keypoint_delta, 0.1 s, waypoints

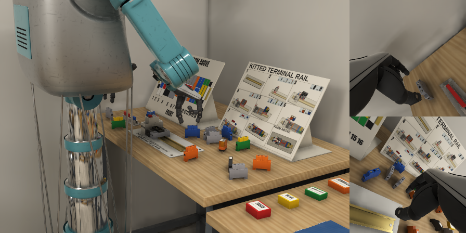R 52 476 1638, -1 100 -2, 96 2 27, 29, tips 15 16 124, 15 76 125, 6 43 74. L -287 490 2019, 0 100 0, 55 0 -84, 35, tips 15 -13 125, 15 -81 126, 6 -43 74. Base. Camera 1402, 0 27 96, 100 0 0

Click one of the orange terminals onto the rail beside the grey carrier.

R546494455493501505508501496t500496500i500505500m500500500 L501499500501501495497501504t500500500i500500500m500500500 B500500500
